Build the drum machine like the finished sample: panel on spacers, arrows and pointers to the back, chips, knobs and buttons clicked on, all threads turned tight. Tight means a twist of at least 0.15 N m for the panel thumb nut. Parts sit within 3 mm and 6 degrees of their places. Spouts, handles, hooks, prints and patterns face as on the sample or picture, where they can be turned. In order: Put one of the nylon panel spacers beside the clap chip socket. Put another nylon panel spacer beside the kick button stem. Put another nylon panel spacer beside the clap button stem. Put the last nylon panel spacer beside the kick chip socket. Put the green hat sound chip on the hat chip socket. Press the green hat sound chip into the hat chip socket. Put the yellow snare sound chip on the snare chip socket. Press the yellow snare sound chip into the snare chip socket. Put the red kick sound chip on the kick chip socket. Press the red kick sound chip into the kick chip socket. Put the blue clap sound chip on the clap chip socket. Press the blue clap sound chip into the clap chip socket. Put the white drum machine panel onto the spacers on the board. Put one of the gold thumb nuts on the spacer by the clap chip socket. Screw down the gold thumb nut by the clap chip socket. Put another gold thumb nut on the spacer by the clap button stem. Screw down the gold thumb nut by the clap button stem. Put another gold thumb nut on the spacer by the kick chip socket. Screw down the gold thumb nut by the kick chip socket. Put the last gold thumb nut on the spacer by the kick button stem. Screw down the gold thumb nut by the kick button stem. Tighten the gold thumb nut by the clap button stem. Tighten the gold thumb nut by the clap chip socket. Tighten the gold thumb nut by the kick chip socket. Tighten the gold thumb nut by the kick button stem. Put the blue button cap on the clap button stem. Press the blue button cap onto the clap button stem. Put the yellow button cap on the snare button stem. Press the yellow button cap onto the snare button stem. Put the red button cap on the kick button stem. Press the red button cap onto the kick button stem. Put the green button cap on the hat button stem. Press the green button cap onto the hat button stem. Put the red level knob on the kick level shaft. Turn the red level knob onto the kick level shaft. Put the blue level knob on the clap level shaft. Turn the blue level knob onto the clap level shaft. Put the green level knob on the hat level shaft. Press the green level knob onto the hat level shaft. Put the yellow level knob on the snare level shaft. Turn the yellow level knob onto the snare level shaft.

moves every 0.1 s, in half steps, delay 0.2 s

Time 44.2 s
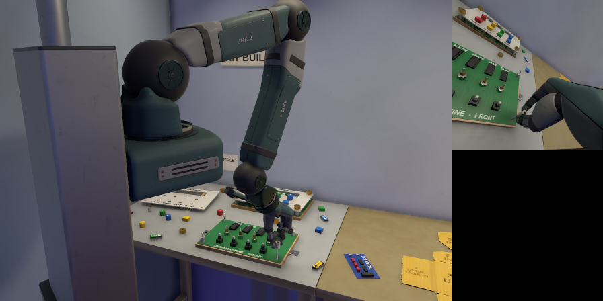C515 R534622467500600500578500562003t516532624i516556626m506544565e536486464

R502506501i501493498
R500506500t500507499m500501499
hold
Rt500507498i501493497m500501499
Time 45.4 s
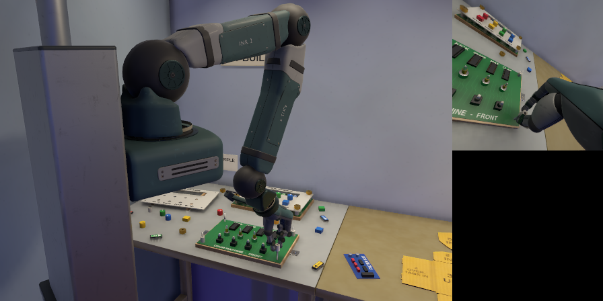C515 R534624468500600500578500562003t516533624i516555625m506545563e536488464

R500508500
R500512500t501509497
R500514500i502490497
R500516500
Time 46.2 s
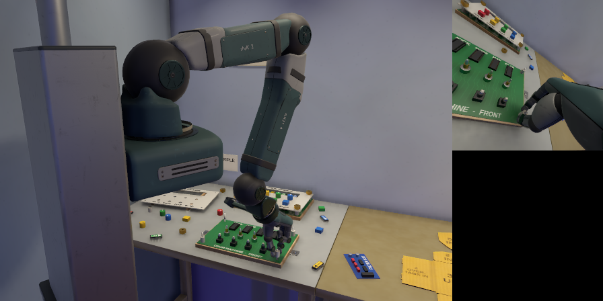C515 R534629468500600500578500562002t516533624i517555626m506545563e537494465

hold
Rt501506498i501493497
Rt501504499i500496498m500500501
Rm500499502
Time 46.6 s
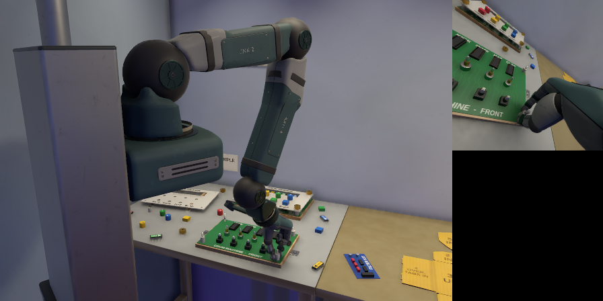C515 R534631468500600500578500562002t516533624i517555626m506545563e537495465

Rm500499503
hold
hold
Rt500502500i500498500
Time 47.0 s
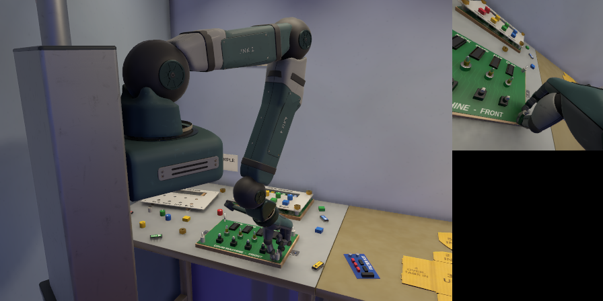C515 R534631468500600500578500562003t516532624i516556625m506544565e537495465

Rt499500500i500499500m500500499
Rt500498500i500502500
Rt500496500i500504500
Rt500489500i499514499m500500502
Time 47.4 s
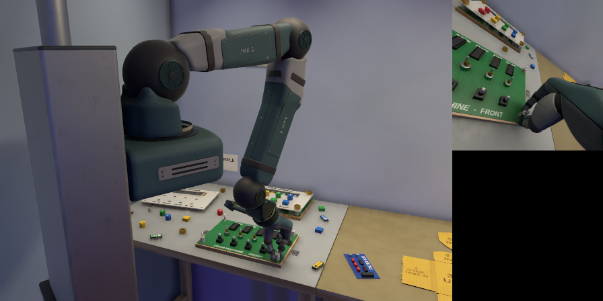C515 R534631468500600500578500562005t515531624i516557626m506544565e537495465

Rt500489500i499515499m500498504
Rt500495500i499511500m500498504
Rt500499500m500498504
Rm500501505
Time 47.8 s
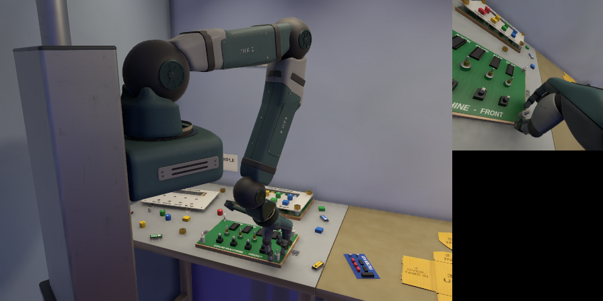C515 R534631468500600500578500562021t515521624i515571625m506542568e537495465

hold
R500490500m500502503
R500476500
R491458506500496500500
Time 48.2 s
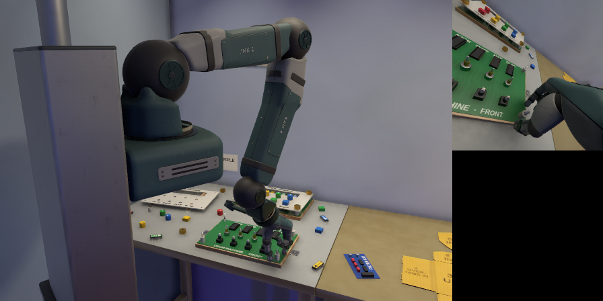C515 R534630468500600500578500562022t515521624i515573626m506543573e537494465

R476444520500488500500
R455450537500480500500
R433474553500470500500
R421494564500466500500
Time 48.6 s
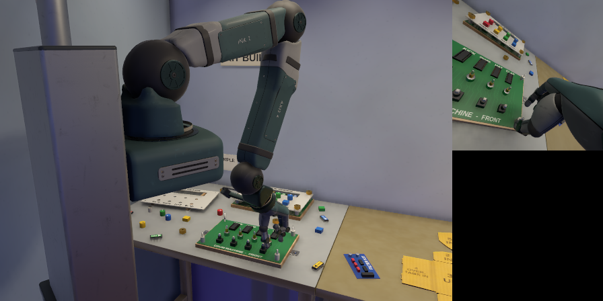C515 R527619473500600500571500571022t515521624i515573626m506544574e531483468

R417500569499464502500
R414500569499464502500
R413500568502464501500
R412500570502464501500
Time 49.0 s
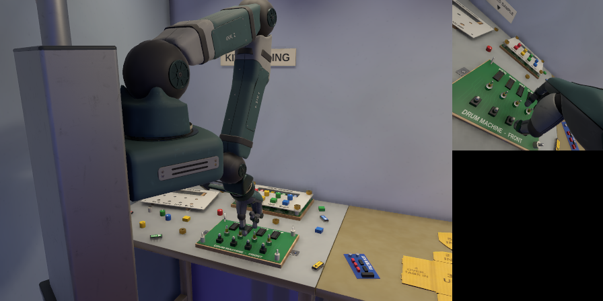C515 R512619486500600499552501585022t515521624i515573626m506544574e514482481

R413500571502466501500
R413500568502468501500
R413498568500468500500
R410498569500470500500
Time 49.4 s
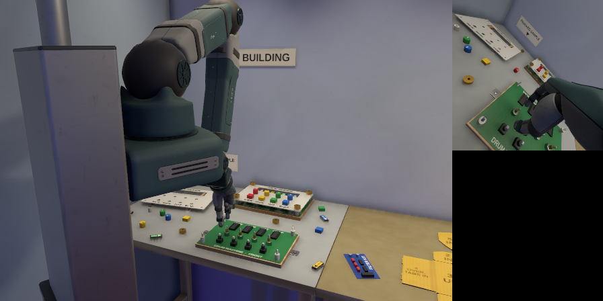C515 R494619500500600500529500596022t515521624i515573626m506544574e495480490

R411500567502472501500
R412500565502474501500
R414498567499476502500
R414498567499478502500
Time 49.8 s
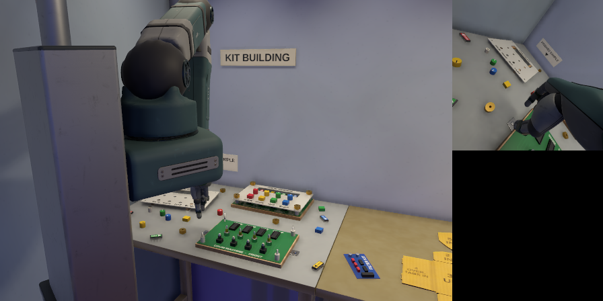C515 R476619515501600500507500600022t515521624i515573626m506544574e478478492

R411500567502478501500
R412500565502480501500
R415500565500482500500
R414498567500482500500
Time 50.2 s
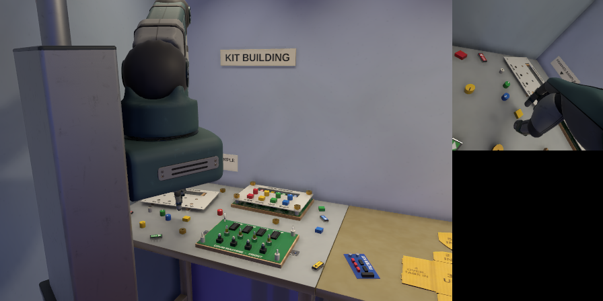C515 R457619530500600500491500600022t515521624i515573626m506544574e464479492

R414500567502484501500
R417510562502486501500
R426530556500488500500
R446540542500492500500
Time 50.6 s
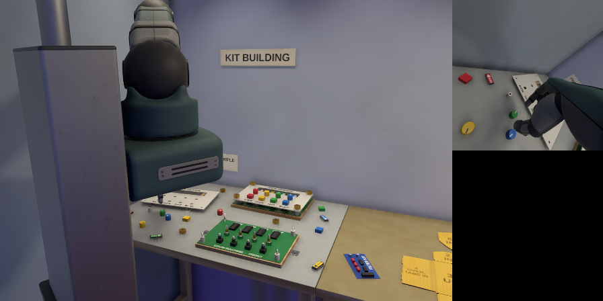C515 R439620544500600500479500598022t515521624i515573626m506544574e454483492

R471540521502496501500
R489528505
R498512499
hold
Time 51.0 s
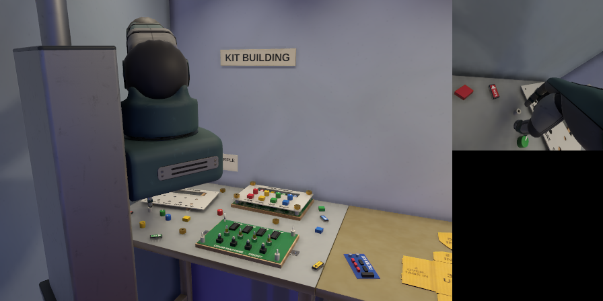C515 R432628550500600500475500597022t515521624i515573626m506544574e450492494

R500500500
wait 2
R498504506t500505500i500494500
R496508512
R496518512i500493500
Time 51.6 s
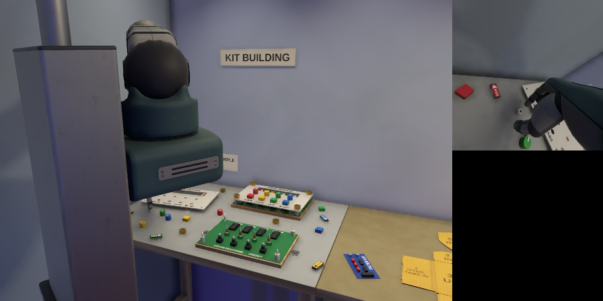C515 R432628550500600500475500597022t515522624i515572626m506544574e450493494

R498524510t499504500i500493500
R498522506i501494500
R500518500t500504500i501493500
R500510500t500504500i501493500
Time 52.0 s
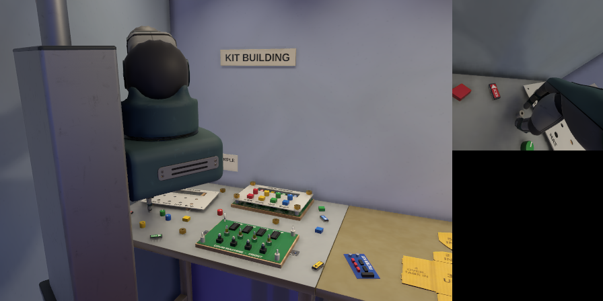C515 R431633552500600500475500597011t515527624i515564626m506544574e450498495

Rt500504500i500493500
Rt500504500i501493499
Rt501500500
Rt501504499i501495498
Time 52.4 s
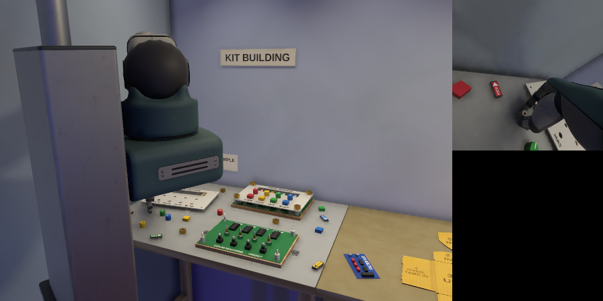C515 R431634553500600500475500597004t515531625i516556626m506544574e450499495

Rt501509497i501492497m500500497
Rt501512496i502490496
Rm500500497
Ri502489496m500500497
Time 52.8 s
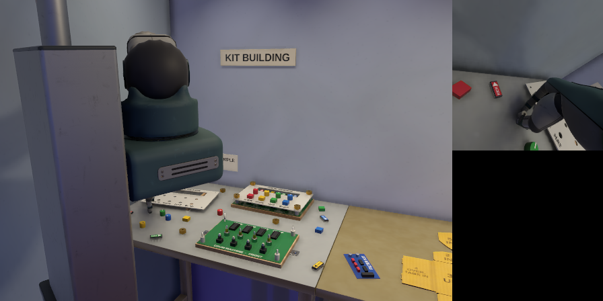C515 R431634553500600500475500597003t516532624i516554626m506544572e450499495

Rm500500497
R500496500m500500497
R500484500
R504468498m500500497
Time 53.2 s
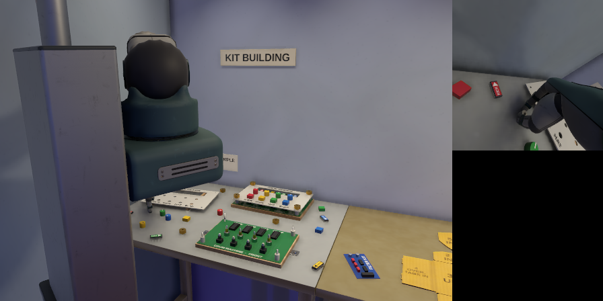C515 R431634553500600500475500597002t515532624i517554626m506544569e450499495

R515444493500502500500
R531428487500506500500
R558440477500510500500m500500497
R582466467500514500500
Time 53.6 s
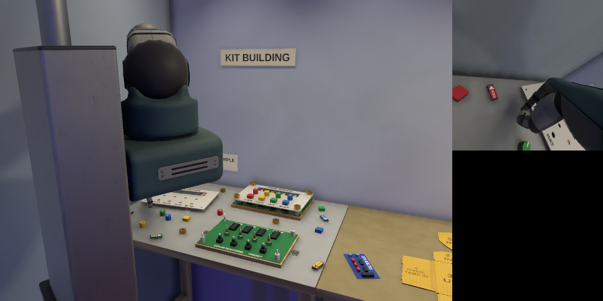C515 R434623551500600500477500597002t515532624i517554626m507544565e452488493

R593486462498518499500
R595496462498518499500
R596500460500520500500
R599502460500522500500
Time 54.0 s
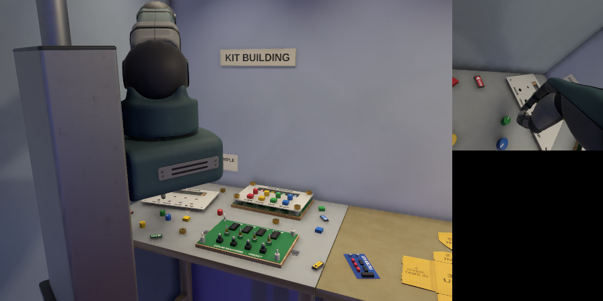C515 R453618544500600500489500599002t515532624i517554626m507544563e462481493

R599500460500522500500
R599500460498522499500
R599500460498522499500
R600500463500524500500
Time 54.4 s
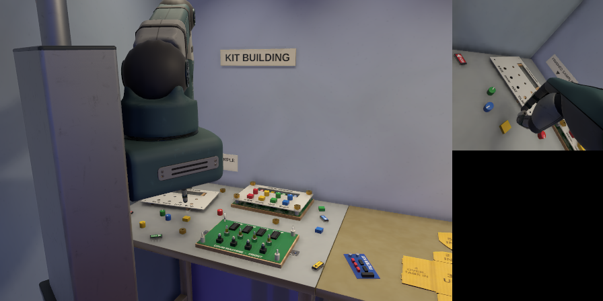C515 R471619536499600500503500600002t515532624i517554626m507544563e475479492

R598504461500524500500
R590508463498522499500
R566512473498516499500
R540516484501508498500
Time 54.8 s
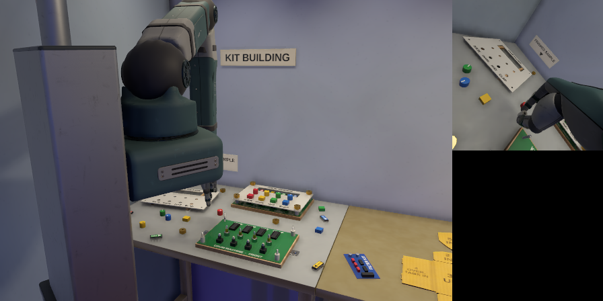C515 R491619528499600500521500598002t515532624i517554626m507544563e489479491

R520512492501504498500
R508504499
hold
hold
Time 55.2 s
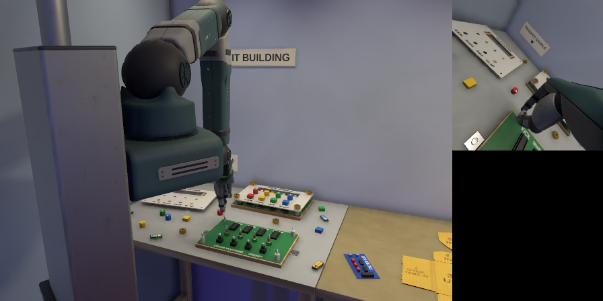C515 R498622525500600500527500596002t515532624i517554626m507544563e493481490

hold
R502504501
R500508503
R500508503
R502506501t502510497m500501500
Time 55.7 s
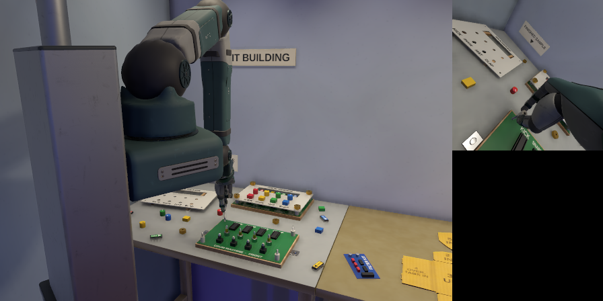C515 R499622525500600500527500596002t515532624i517554626m507544563e493482491

R500506500
R500506500
hold
hold
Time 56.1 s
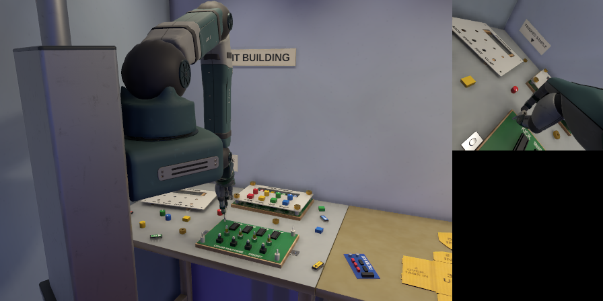C515 R499624525500600500527500596002t516532624i517554626m507545563e493483491

hold
hold
hold
R500504500
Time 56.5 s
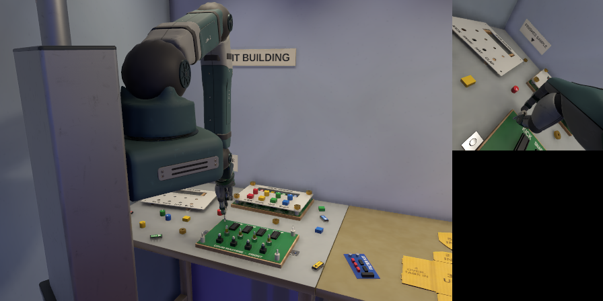C515 R499624525500600500527500596002t516532624i517554626m507545563e493483491

R500508500
R500512500
R500514500
R500516497
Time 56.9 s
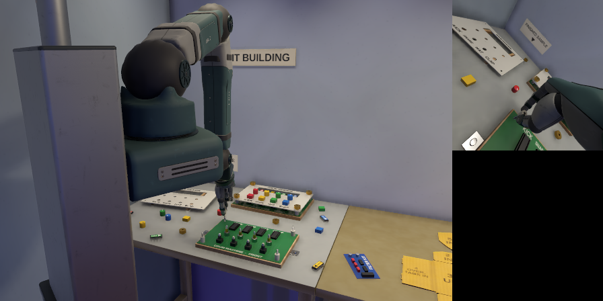C515 R499625525500600500527500596002t516532624i517554626m507545563e493485492

R500516497
R500516500
R500516500
hold
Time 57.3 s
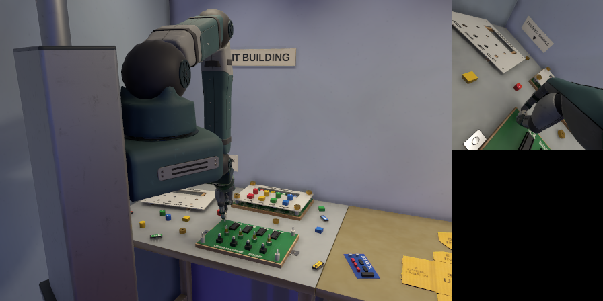C515 R499629525500600500527500596002t516532624i517555626m507545563e493488493

hold
R500500500
hold
hold
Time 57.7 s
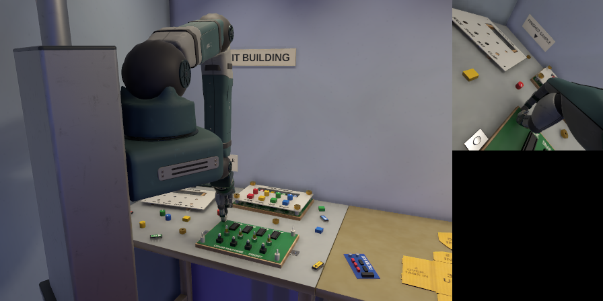C515 R499630525500600500527500596002t516532624i517555626m507545563e493490493

Rt501508498i500492497
Rt500503499i500497499
Rt500499500i500501500
Rt500497500i501503500
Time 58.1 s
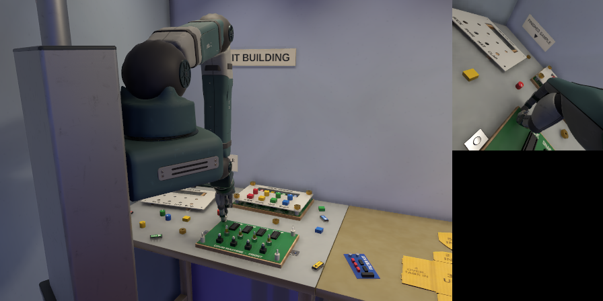C515 R498630525500600500527500596003t516532624i516555626m507545563e493490493

Rt500495500i500505500
Rt500482500i500521499m500498503
Rt500475500i499528499m500499504
Rt500483500m500499508
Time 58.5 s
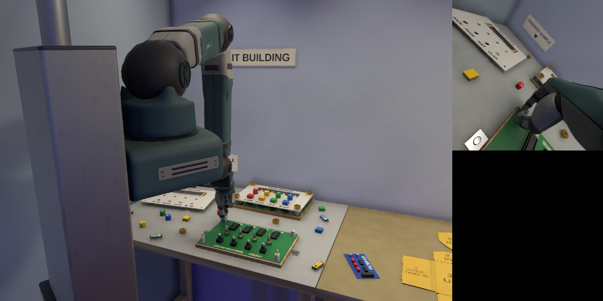C515 R498630525500600500527500596009t516528624i517559626m507545563e493490493

Ri499511500m500499507
Rm500500506
hold
Rm500501502
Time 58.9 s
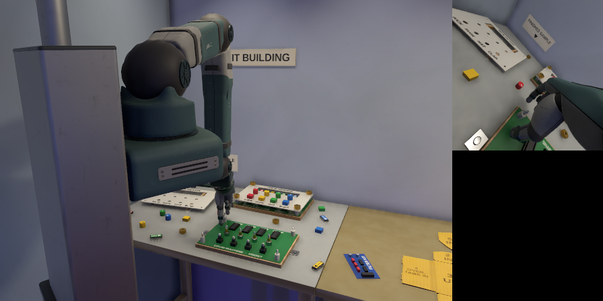C515 R498630525500600500527500596041t516508624i516585625m507543571e493490493

R500496500
R501482498
R495468497
R470462484500494500500
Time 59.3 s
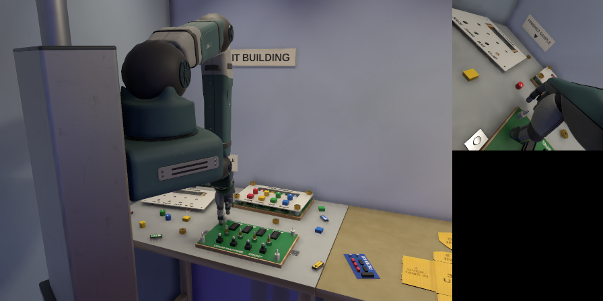C515 R498630525500600500527500596042t516508624i515585625m507544574e493488493

R439466472500488500500
R416480463499482502500
R403494456499480502500
R399500453500476503500
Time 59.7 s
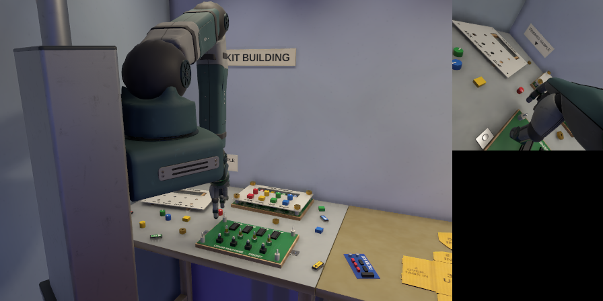C515 R490622521500600500521500598042t516508624i515585625m507544574e486481492

R397500452500474503500
R396500453499474502500
R403500456499474502500
R439500472500484503500
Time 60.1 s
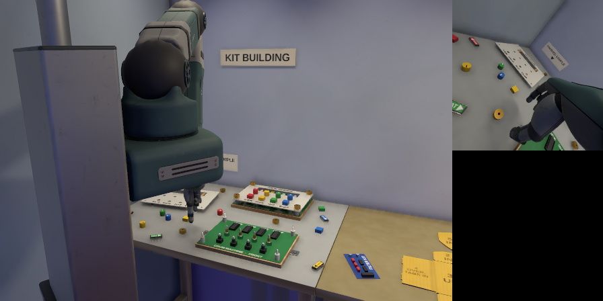C515 R469622511499600500503500600042t516508624i515585625m507544574e470482494

R475500490
hold
hold
hold
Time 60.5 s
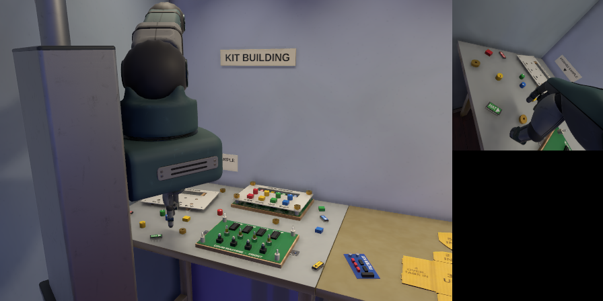C515 R458622506498600500493500600042t516508624i515585625m507544574e464483493

hold
hold
R500502500e500502503
R500502500e500502507
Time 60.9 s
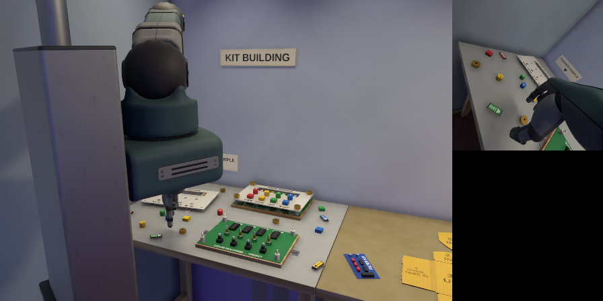C515 R458622506498600500493500600042t516508624i515585625m507544574e463483493

Re499502509
Re500502510
Re500504510
Re499502509
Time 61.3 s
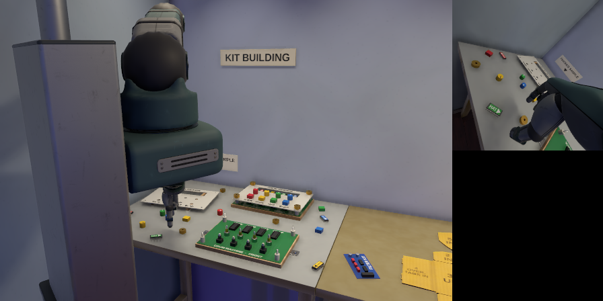C515 R458622506498600500493500600042t516508624i515585625m507544574e463483495

Re500502507
Re500500507
Re500500507
R500498500e499500504
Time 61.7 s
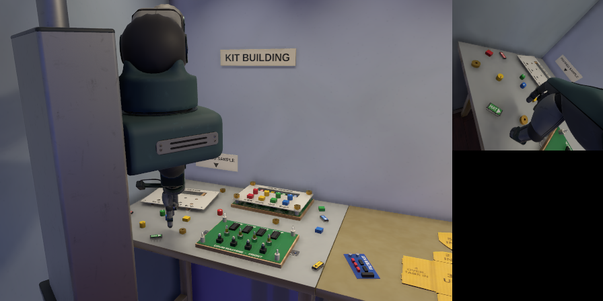C515 R458622506498600500493500600042t516508624i515585625m507544574e463483497

Re500498503
hold
hold
hold
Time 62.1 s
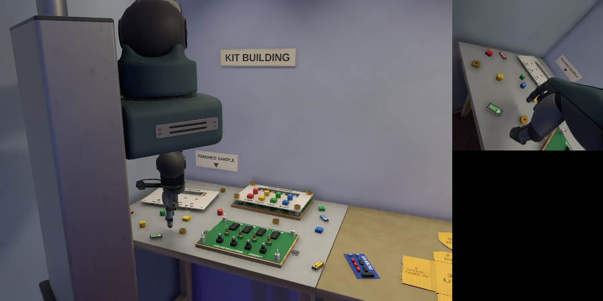C515 R458622506498600500493500600042t516508624i515585625m507544574e463483497

R489500495500496500500
R475506487500492500500
R459514478500486500500
R447522475500482500500
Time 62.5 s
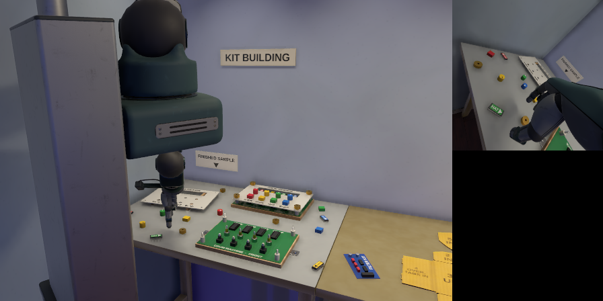C515 R454623504498600500489500599042t516508624i515585625m507544574e461484497

R456526479500486500500
R475522487499492502500
R489512495
hold
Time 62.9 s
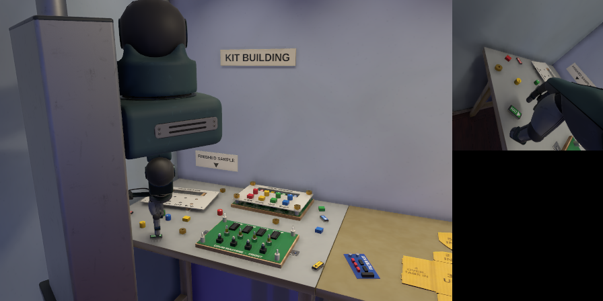C515 R447628501498600499480500598042t516508624i515585625m507544574e453490496

R498500499
R498500499500500500500
hold
hold
R507504515501500498500
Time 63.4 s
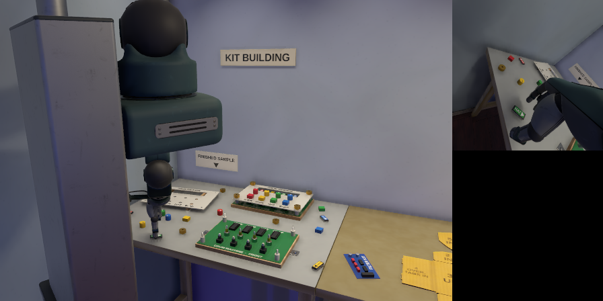C515 R446628501498600499480500598042t516508624i515585625m507544574e452490496

R513510531
R514522539500502497500
R514530542500502497500
R508526537
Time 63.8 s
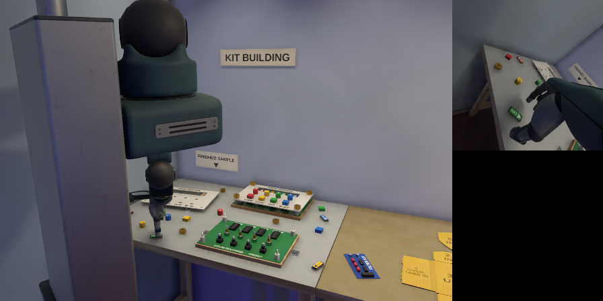C515 R449632507500600499481501598042t516508624i515585625m507544574e454492497

R501516530
R495506531
R491500533
R484498533502498501500
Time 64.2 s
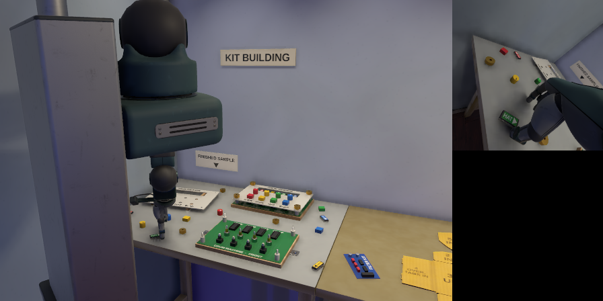C515 R449635514500600500482500598042t516508624i515585625m507544574e456495497

R479498529500496500500
R476500524500494500500
R472500522500494500500
R470500518500494500500
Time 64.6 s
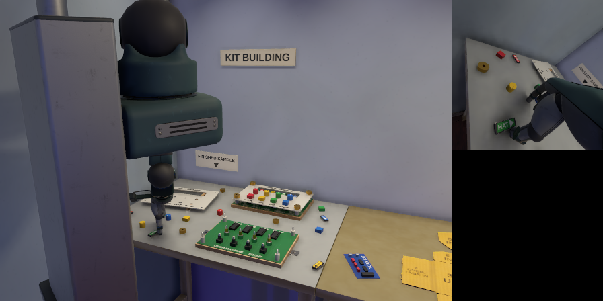C515 R444635520500600500478500598042t516508624i515585625m507544574e454494496

R468498514500492500500
R469498510500492500500
R472500505502494501500
R483500503
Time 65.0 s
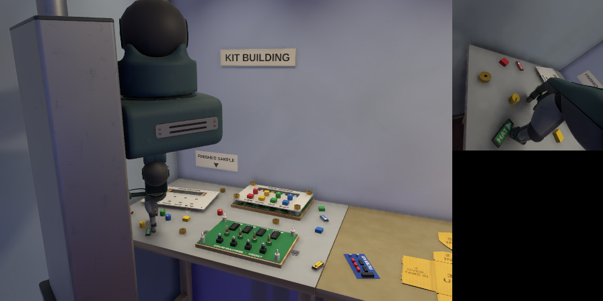C515 R438635523501600500474501596042t516508624i515585625m507544574e449494495

R494496501
R502482501
R504468498
R505474479
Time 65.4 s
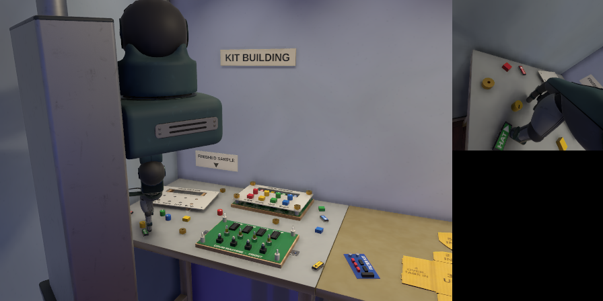C515 R436632524500600500473500596042t516508624i515585625m507544574e448492495

R503486461499502502500
R502494452
R502494452499500502500
R500494451499500502500
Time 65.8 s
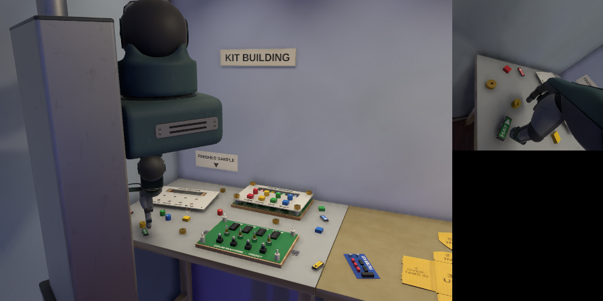C515 R437629517499600500473500596042t516508624i515585625m507544574e448489495

R499496456499500502500
R501498471
hold
R498500499500500500500
